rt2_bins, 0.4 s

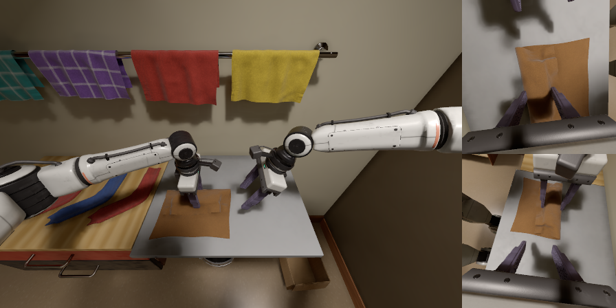R 448 -47 846, 2 44 -90, 100 1 3, 68. L 480 126 792, 7 0 -100, -100 -1 -7, 65. Base. Head 0 42. Camera 154 0 1299, 74 0 -67, 0 -100 0

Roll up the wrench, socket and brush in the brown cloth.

0 139 128 128 123 133 127 119 129 130 120 126 155 128 125 128 128 128 128 128
